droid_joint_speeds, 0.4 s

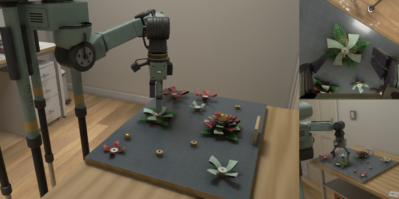R joints -73 101 74 137 -109 -93 -93, 539 13 76, 0 0 -100, -46 89 0, 106. Torso joints 615. Base. Camera 874 -784 449, -38 84 -39, 91 41 0

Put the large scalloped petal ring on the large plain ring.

[-0.54, -0.04, -0.12, -0.11, -0.05, -0.14, 0.01, 0.12, 0.001, 0.000, 0.000, 0.000]
